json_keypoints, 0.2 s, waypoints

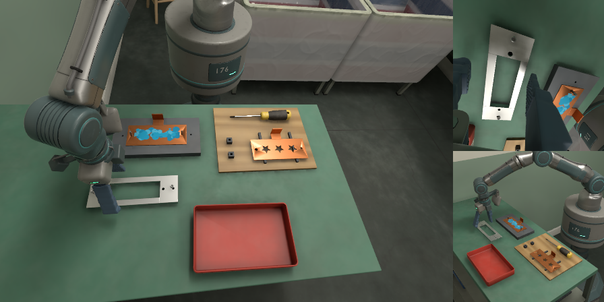R 485 -493 50, -16 7 -98, -91 38 17, 90. Base. Camera 818 -426 604, -41 33 -85, 47 88 11
{"arm": {"points": [504.5, -501.6, 168.2, 535.5, -514.1, 40.5, 435.4, -472.5, 59.6]}, "base": [0.0, 0.0, 0.000]}

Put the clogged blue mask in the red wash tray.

{"arm": {"points": [487.3, -484.8, 199.6, 515.4, -496.0, 73.2, 424.2, -458.1, 89.1]}, "base": [0.1, 0.1, 0.000]}
